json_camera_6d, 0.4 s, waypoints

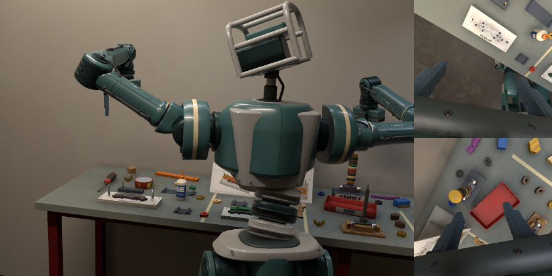R 623 -2 1603, 8 94 34, 59 24 -78, 62. L -294 -90 1468, -5 98 21, 99 2 13, 110. Base. Camera 1388, 5 -98 -21
{"right": {"position": [0.623, -0.002, 1.603], "rotation": [0.807, -0.259, 0.530, 0.585, 0.236, -0.776], "gripper": 0.062}, "left": {"position": [-0.294, -0.090, 1.468], "rotation": [-0.125, -0.214, 0.969, 0.991, 0.021, 0.132], "gripper": 0.110}, "base": [0.000, 0.000, 0.000]}

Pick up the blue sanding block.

{"right": {"position": [0.741, 0.076, 1.638], "rotation": [0.930, -0.098, 0.353, 0.367, 0.235, -0.900], "gripper": 0.062}, "left": {"position": [-0.294, -0.090, 1.468], "rotation": [-0.125, -0.213, 0.969, 0.991, 0.022, 0.133], "gripper": 0.110}, "base": [0.000, 0.000, 0.000]}
